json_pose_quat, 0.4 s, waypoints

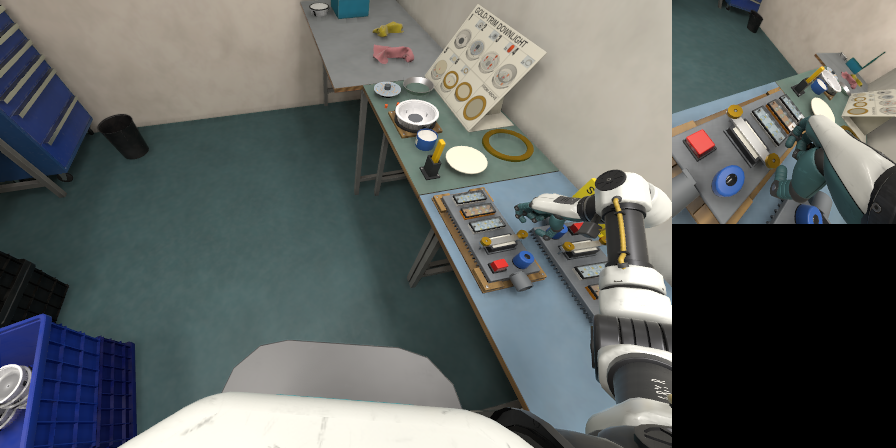R 507 -484 99, 0 0 -100, 80 60 0, 17, tips 16 25 106, 17 69 106, 6 44 74, -10 40 65, -21 39 59. Base. Camera 64 -1 709, 57 4 -82, 7 -100 0
{"arm": {"position": [0.507, -0.484, 0.099], "rotation": [0.001, 0.448, 0.894, -0.001], "gripper": 0.017, "thumb": [0.016, 0.025, 0.106], "index": [0.017, 0.069, 0.106], "middle": [0.006, 0.044, 0.074], "ring": [-0.010, 0.040, 0.065], "little": [-0.021, 0.039, 0.059]}, "base": [0.000, 0.000, 0.000]}

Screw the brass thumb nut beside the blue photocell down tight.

{"arm": {"position": [0.509, -0.483, 0.082], "rotation": [-0.001, 0.336, 0.942, 0.001], "gripper": 0.021, "thumb": [0.017, 0.022, 0.107], "index": [0.017, 0.072, 0.108], "middle": [0.006, 0.044, 0.075], "ring": [-0.010, 0.040, 0.066], "little": [-0.021, 0.039, 0.060]}, "base": [0.000, 0.000, -0.001]}
